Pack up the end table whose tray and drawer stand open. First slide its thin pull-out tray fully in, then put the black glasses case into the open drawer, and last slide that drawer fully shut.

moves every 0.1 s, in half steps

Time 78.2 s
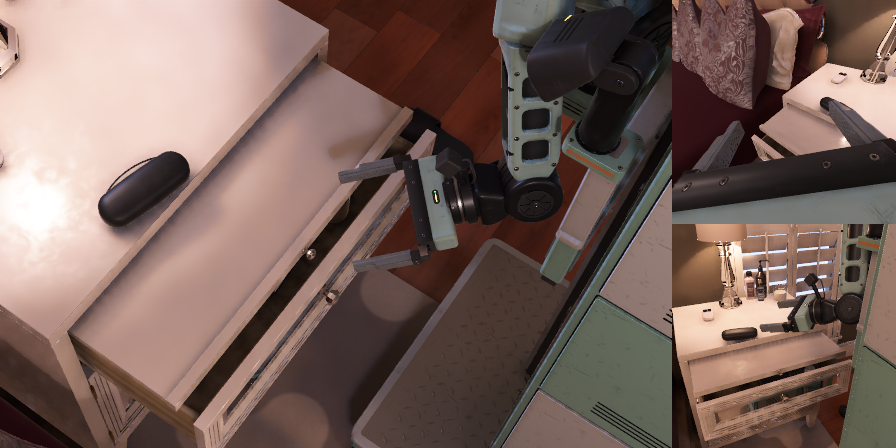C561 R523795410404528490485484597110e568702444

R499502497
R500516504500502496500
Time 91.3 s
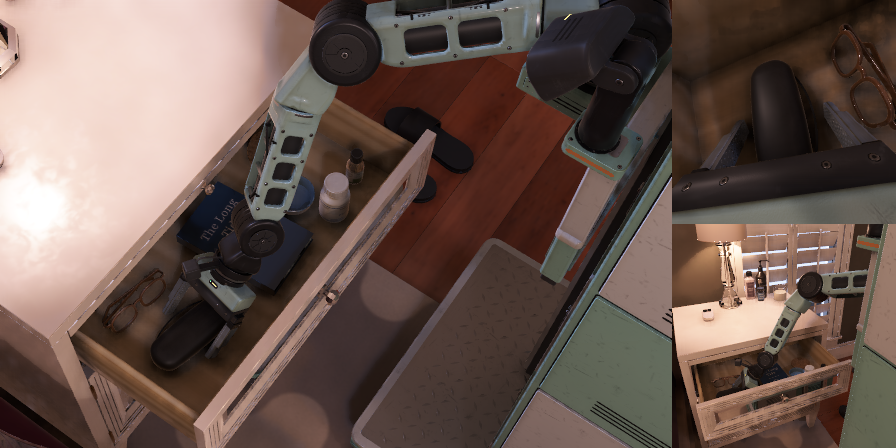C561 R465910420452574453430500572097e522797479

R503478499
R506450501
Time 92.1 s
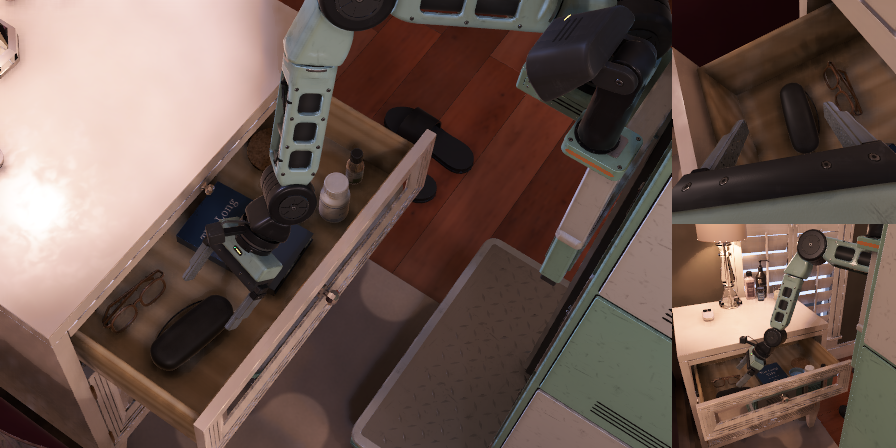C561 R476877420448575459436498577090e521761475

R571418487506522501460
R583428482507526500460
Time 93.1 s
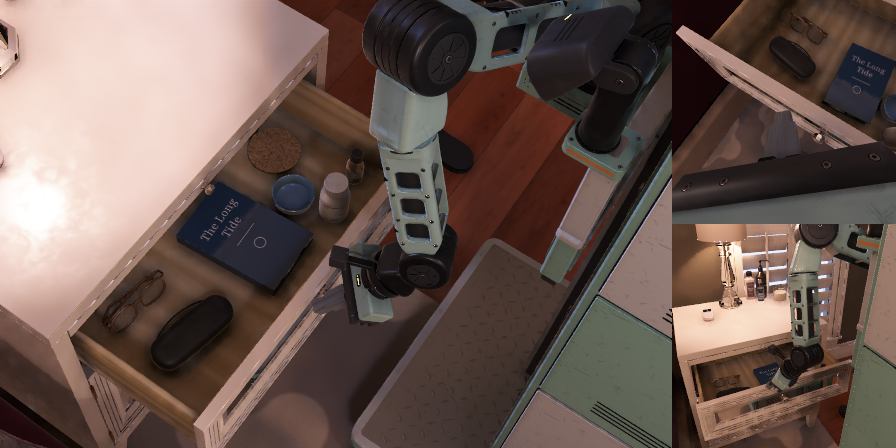C561 R518869413439579503488487598000e538742435

R512574500507522497500e495554474
R498564503e491542492
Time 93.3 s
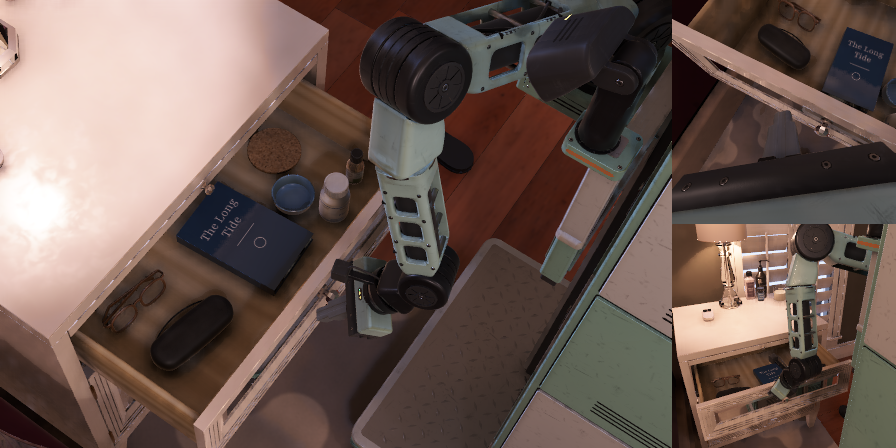C561 R519875413440580508494485599000e538750431

R482544510500504500500e486522512
R472528516
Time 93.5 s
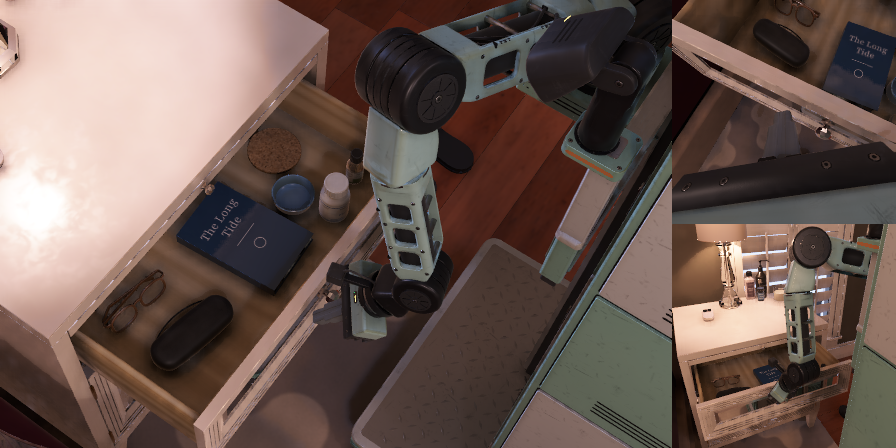C561 R516880415440580509496485599000e537754430

R465514519
R466508522500502500500
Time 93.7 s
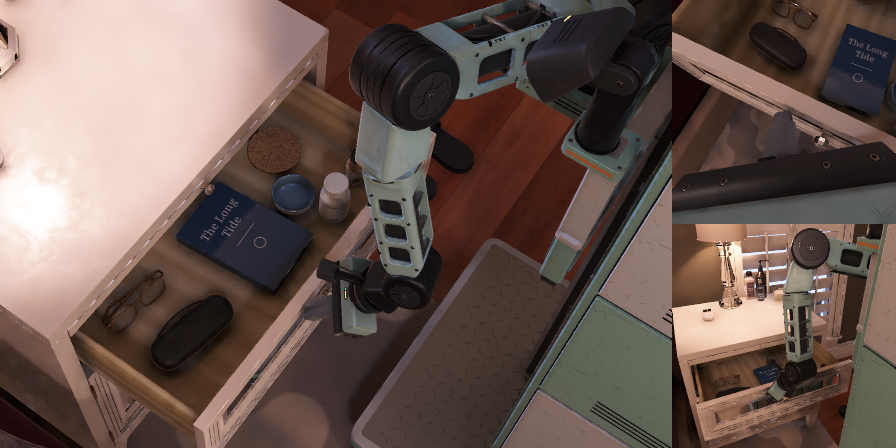C561 R514881417441580509496486599000e535755432

R456502527499506502500
R436502541500512504500
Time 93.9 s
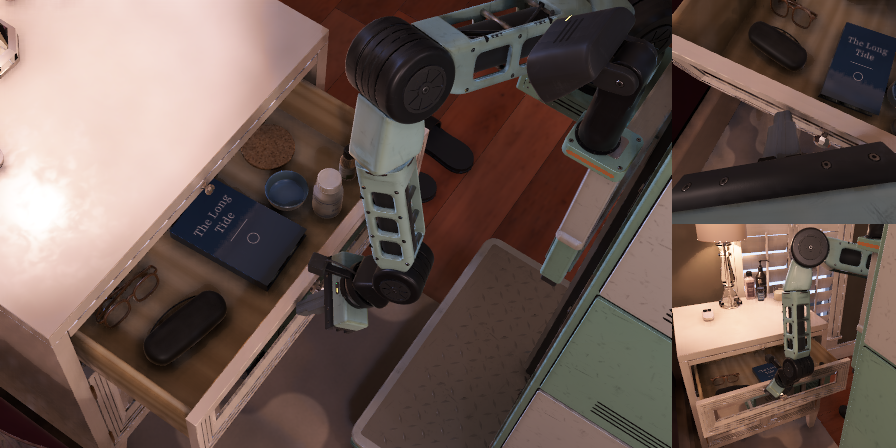C561 R509881419441580510498487599000e534755435

R419502549500516504500
R410502556500520504500e478486552
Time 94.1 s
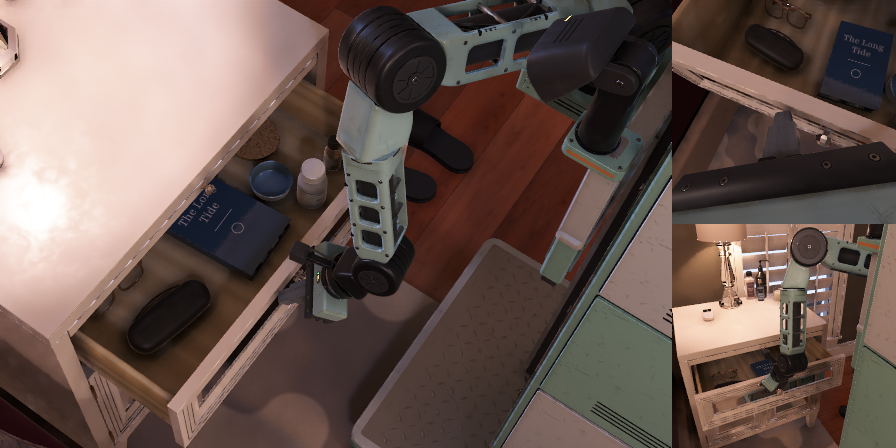C561 R502881425441579513504487599000e532755439

R407502558499522506500e480490549
R407502558499522506500
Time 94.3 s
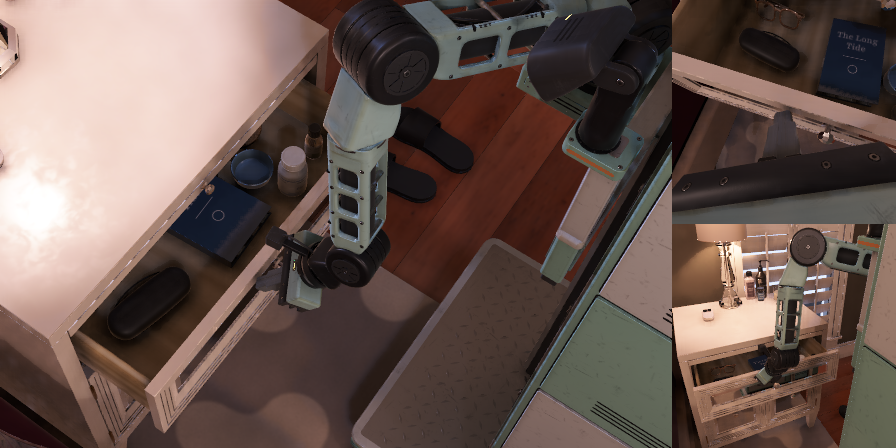C561 R493881430440578517512488599000e530756442

R407500558499524506500
R406500560500524507500
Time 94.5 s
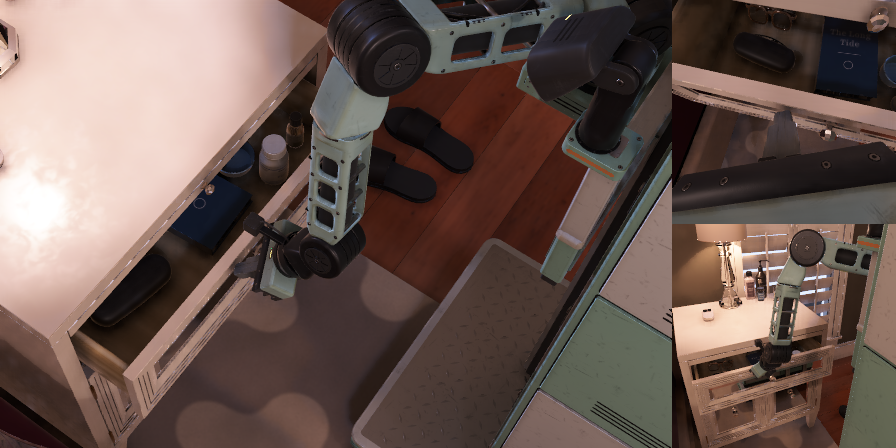C561 R484881436441578521520489597000e528757446

R408500559500522507500
R412500557501520505500e487498541
